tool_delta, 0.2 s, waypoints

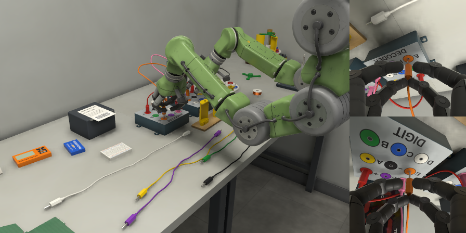R 66 471 1228, -56 81 14, -21 2 -98, 12, tips 18 -14 131, 18 14 130, -18 8 144, -18 -4 142. L -29 466 1038, -18 89 41, -93 -1 -38, 12, tips 18 14 131, 18 -14 130, -18 -6 144, -18 8 144. Base. Camera 560, 0 43 90, 100 0 0

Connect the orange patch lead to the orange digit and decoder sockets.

R500500504t500500499i500500500m500486493r500506497 L500500504500500500501t500501499i500500500m500507497r500492496 B500500500
